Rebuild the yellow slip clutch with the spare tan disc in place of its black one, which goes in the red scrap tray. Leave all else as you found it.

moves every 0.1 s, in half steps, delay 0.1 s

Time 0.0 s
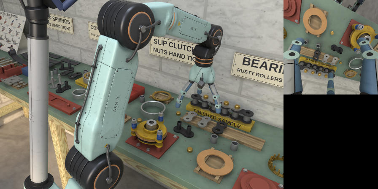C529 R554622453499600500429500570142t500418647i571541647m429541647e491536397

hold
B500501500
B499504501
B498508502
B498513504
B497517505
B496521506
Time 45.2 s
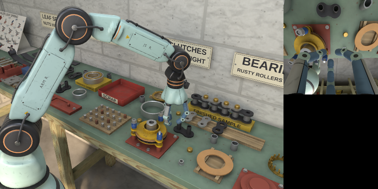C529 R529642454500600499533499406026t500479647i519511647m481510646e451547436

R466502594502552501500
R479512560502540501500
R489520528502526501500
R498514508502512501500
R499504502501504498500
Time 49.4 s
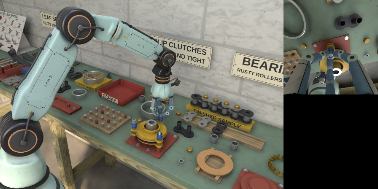C529 R522650476500600499519499402010t500487646i509509646m487504646e450549443

R498500499501456503500i481480484m527490482
R499500497500442500500t500522487i481479483m528490481
R498500499500424500500t499523486i480478482m530490480
R498500499499410502500t499523485i479478481m530489479
R498500499499398502500t499524485i477479480m530487478
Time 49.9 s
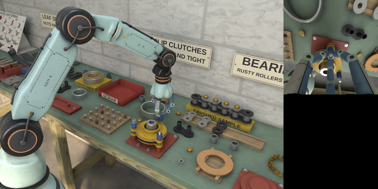C529 R521650476500600500567500425010t500487646i511506646m488506646e450549443

R500502500499392502500t499525484i474481478m529485477
R500502500499390502500i472482477m528483477
R499502502499392502500t499526483i471482476m529483476
R499500502499392502500t499527482i470481475m530482475
R499500502499392502500i470481474m531482473
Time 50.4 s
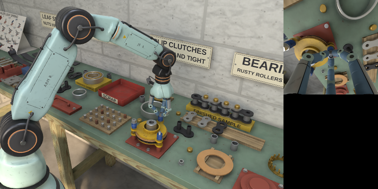C529 R521650475500600500596500528010t500487646i512505646m489507645e450549443

R499500502499390502500t499528481i469481473m531481473
R499500502499390502500
R497500501500392500500
R497500501500390500500
R497500501498390499500
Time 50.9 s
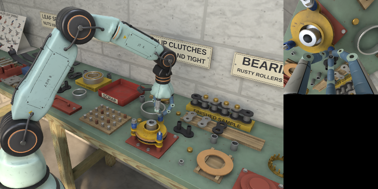C529 R522650475500600501535500594010t500487646i512505646m489507645e450549443

R497500501498392499500
R497500501498392499500
R498500499499392502500
R498500499499390502500
R498500499500390500500
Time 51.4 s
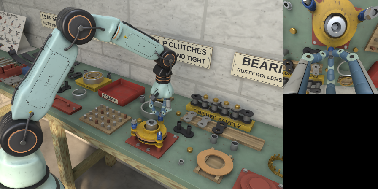C529 R522650476499600500438499578010t500487646i512505646m489507645e450549443

R498500499501390498500
R498498499500390500500
R498498499498390499500i469482474m531481473
R498498499500414500500
R498500499500458500500
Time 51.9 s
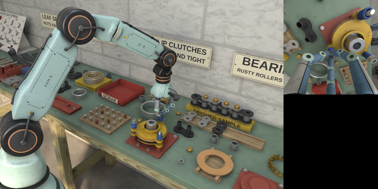C529 R521650476499600499401499489010t500487646i512505646m489506645e450549443

hold
hold
Rt500522486i475486482m524484481
R498498499501504498500t500508496i491495495m509494495
R498498499501506498500t500499500i501500500m499501500
R500498500500514500500t500497500i502502500m498502500
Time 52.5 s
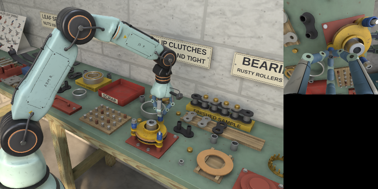C529 R521650476500600499402500479012t500486647i513505646m488506646e450549443

R501500498502554501500t500496500i503503500m496503500
R501500498500594500500t500495499i505505500m494504500
R500498500500612500500i504504500
R499500502500618500500t500497500m497501501
R500500500500618500500
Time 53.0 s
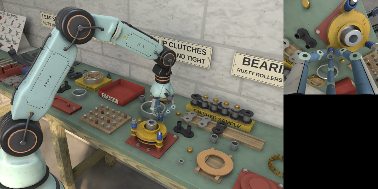C529 R521649476500600500408500538025t500480646i518510646m483510646e450549443

R500500500500616500500
R500500500500618500500
R500500500500618500500
R500500500500618500500
R500500500500616500500
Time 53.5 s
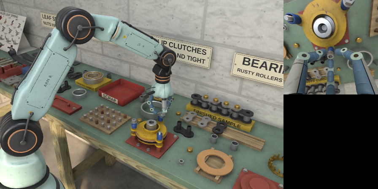C529 R521649476500600500495500600027t500478646i519511646m481510647e450549443

R500500500500618500500
R500500500500618500500
R500500500500618500500
R500500500500618500500
R500500500500618500500
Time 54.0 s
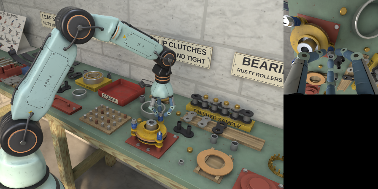C529 R521649476500600500592500539027t500478646i519511646m481510647e450549443

R500500500500616500500
R500500500500618500500
R500500500500618500500
R500500500500616500500
R500500500500614500500
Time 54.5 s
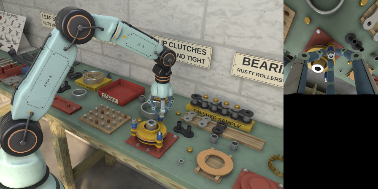C529 R521649476499600500576501435027t500478646i519511646m481510647e450549443

R500500500498616499500
R500500500498610499500
R500500500501568498500
hold
hold
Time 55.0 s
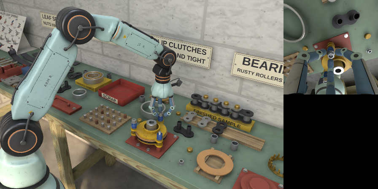C529 R521650476500600500502500400027t500478646i519511646m481510647e450549443

hold
R500500500500546500500t500504500i496498500m505498500
R500500500500586500500
R500500500500564500500t500505500i496498500m505497500
R500502500500524500500t500504500i496498500m505497499
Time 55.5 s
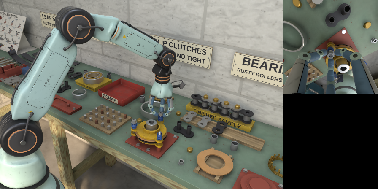C529 R521649475500600500469500405021t500481646i517509646m484509647e450549443

R500500500500486500500t500504500i496498500m505497500
R500500500500456500500t500500501i496498500m502499500
R500500500500434500500t500502499i497498498m504498498
R500500500500420500500t500508496i491494495m510495494
R500500500500406500500t500513493i486490491m516492490
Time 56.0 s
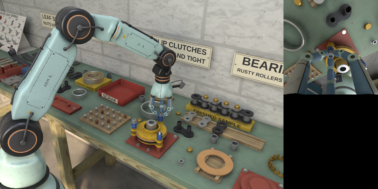C529 R521650475500600500488500401014t500484647i513509647m488506647e450549443

R500500500500392500500t500513493i485489490m516492489
R500498500499384502500t500512494m516492490
R500498500499384502500
R499498502500384500500
R499498502500384500500i486489491
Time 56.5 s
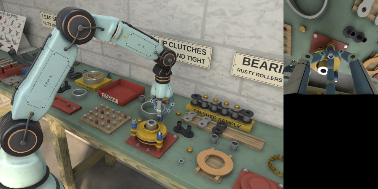C529 R521650475499600499584500445011t500486646i512508646m489506646e450549443

R499498502500382500500
R499498502501382503500
R497498501501384503500
R497498501500386500500
R497498501500384500500
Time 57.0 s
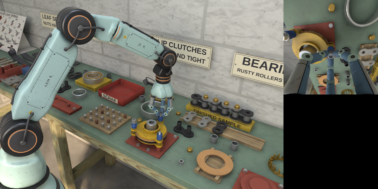C529 R522650475499600500587501550011t500486646i512508646m489506646e450549443

R497498501500382500500
R498498499500386500500
R498498499500384500500
R498498499499382502500
R496498499499384502500i487488491m516493491
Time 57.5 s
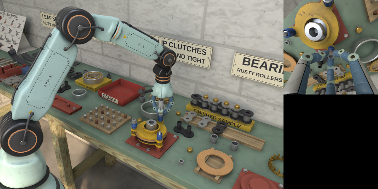C529 R522650476500600500495500600011t500486646i512508646m489506646e450549443

R496498499500384500500
R498498499500384500500
R498498499500384500500
R499498497500384500500
R499498497500384500500
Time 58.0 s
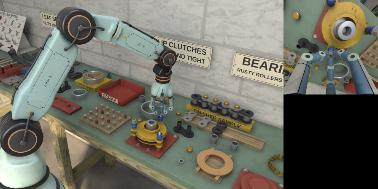C529 R522649476499600500413499550011t500486646i512507646m489506646e450549443

R499498497500392500500
R499498497500434500500
R501498498500476500500
hold
hold
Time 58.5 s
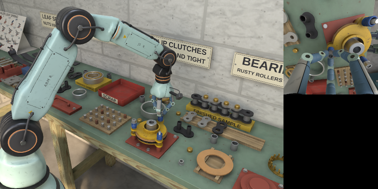C529 R521649476499600500402499478011t500486646i512507646m489506646e450549443

R501498498500502500500t500509496i490492494m512495494
R501498498500512500500t500503499i496497498m504498498
R501498498498554499500t500499500i501500500m499500500
R501498498498596499500t500497500i503502500m497501500
R500500500500614500500t500495500i504503500m496502500
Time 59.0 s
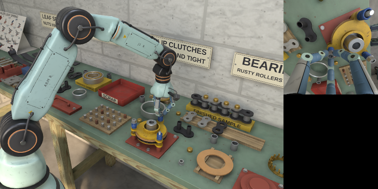C529 R521649476499600499400499505015t500484647i514507646m487508647e450549443

R500500500501618498500t500495500i505504500m494502500
R500500500500618500500i503502500m494502499
R500500500500618500500m497501500
R500502500500618500500
R498500499500618500500
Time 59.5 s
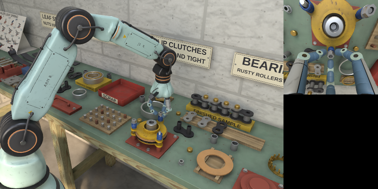C529 R521649476500600500470500595027t500478647i518510646m481510646e450549443

R500500500500620500500
R500500500500616500500
R500500500500618500500
R500500500500618500500
R500500500500616500500
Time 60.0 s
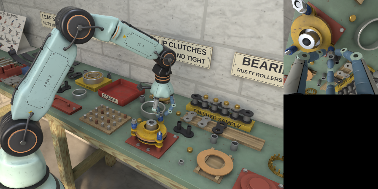C529 R521649475500600500573500569027t500478647i518510646m481510647e450549443

R500500500500618500500
R500500500500618500500
R500500500500618500500
R500500500500618500500
R500500500500618500500
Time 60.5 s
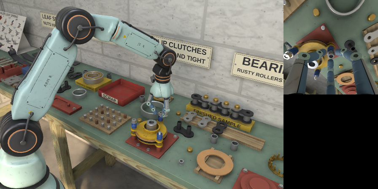C529 R521649476499600500597501474027t500478647i518510646m481510647e450549443

R500500500500616500500
R500500500500616500500
R500500500498618499500
R500500500498610499500
R500500500501566498500
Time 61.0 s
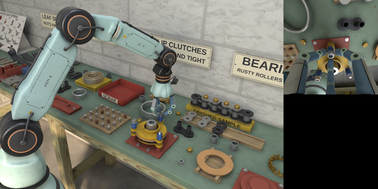C529 R521649476499600499511500401027t500478647i518510646m481510647e450549443

R500500500501524498500
R500500500500504500500
hold
R500500500500508500500t500505500i496498500m505498500
R500500500500548500500
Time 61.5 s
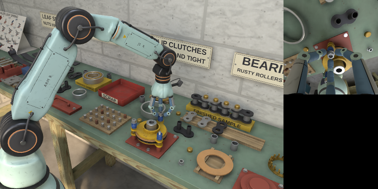C529 R521649476499600500500500400026t500479647i518510646m481510647e450549443

R500500500500588500500t500505500m505498500
R500500500500584500500t500505500i496498500m505497500
R500500500500554500500t500505500i496498500m504497500
R500500500500506500500t500500499i496498500m505497500
R500500500500462500500t500504498i496498498m504497497
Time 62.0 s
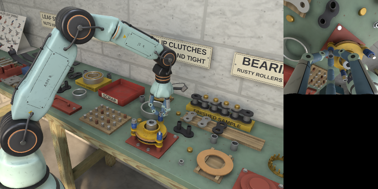C529 R521649476499600500447500415014t500485647i514508647m487508647e450549443

R500500500500436500500t500509495i490494494m510494493
R500500500500420500500t500514493i485491490m516492489
R500500500500408500500i485490490m517492490
R500500500500396500500i486490491
R500500500500390500500m516493491
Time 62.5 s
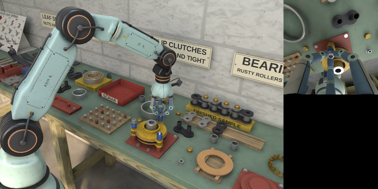C529 R521649476499600500515500401011t500486646i512508646m488506646e450549443

R500500500500388500500
R500500500500390500500t500512494i487489491
R500500500500390500500
R500500500500390500500
R500500500499390502500
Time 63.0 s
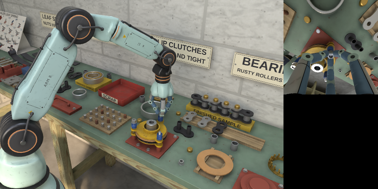C529 R521649475500600499593500464011t500486646i512508646m488506646e450549443

R500500500499390502500
R500500500502390501500
R498500499502390501500
R497500501500390500500
R499500502500388500500
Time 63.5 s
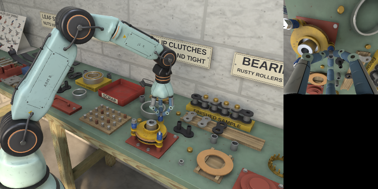C529 R522649475500600500579500562011t500486646i512508646m488506646e450549443

R497500501499390502500
R498500499499392502500
R498500499500390500500
R498500499500388500500
R498500499500390500500
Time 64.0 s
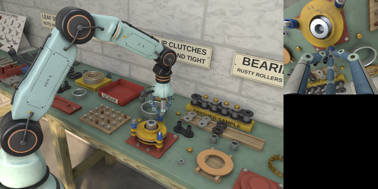C529 R522649476500600500485500599011t500486646i512508646m488506646e450549443

R498500499500390500500
R498500499498390499500i487488490m516494491
R498500499498388499500
R498500499499390502500
R499498497499392502500
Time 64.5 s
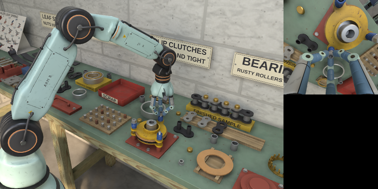C529 R522649476500600500407500537011t500486646i512507646m489506646e450549443

R499498497500396500500
R499500497500436500500
R499500497500478500500
hold
hold
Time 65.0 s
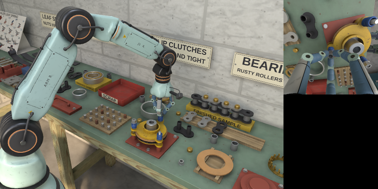C529 R521649476499600500402500478011t500486646i513507646m489506646e450549443

R501498498t500509496i489492494m512495494
R501498498498512499500t500503499i496497498m504498498
R501498498498554499500t500499500i501500500m499500500
R501500498500596500500t500497500i503501500m497501500
R501500498500614500500t500495500i504503500m496502500
R500500500500616500500t500495500i505504500m495502500
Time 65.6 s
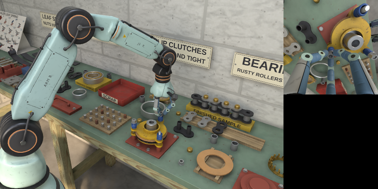C529 R521649475500600500404500527017t500483647i515507646m486509647e450549443

R500500500500618500500i503503501m495502500
R500500500500618500500i501501500m497501500
R500500500500618500500
R500500500500618500500
R500500500500618500500
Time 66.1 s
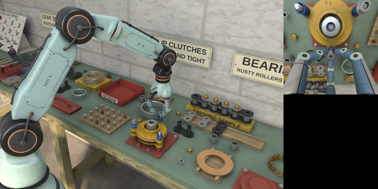C529 R521649475500600500482500598026t500479647i518510646m481511646e450549443

R500500500500618500500
R500500500500616500500
R500500500500616500500
R500500500500618500500
R500500500500618500500
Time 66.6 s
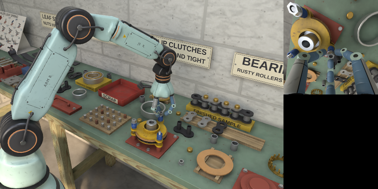C529 R521649475500600500573500568026t500479647i518510646m481510646e450549443

R500500500500616500500
R500500500500616500500
R500500500500618500500
R500500500500620500500
R500500500500618500500
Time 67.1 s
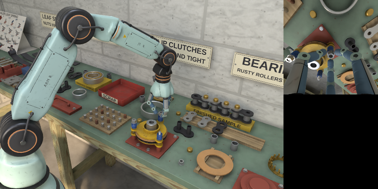C529 R521649475499600500594501465026t500479647i518510646m481510646e450549443

R500500500500616500500
R500500500498618499500
R500500500498610499500
R500500500501568498500
R498500499501524498500
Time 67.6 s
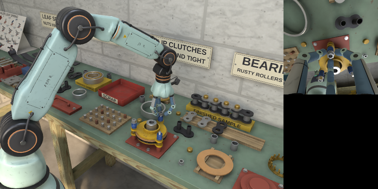C529 R522649475499600499512499401026t500479647i518510646m481510646e450549443

R498500499500504500500
hold
R502500501500508500500t500505500i496498500m504498500
R500500500500550500500
R500500500500586500500t500505500m504498500
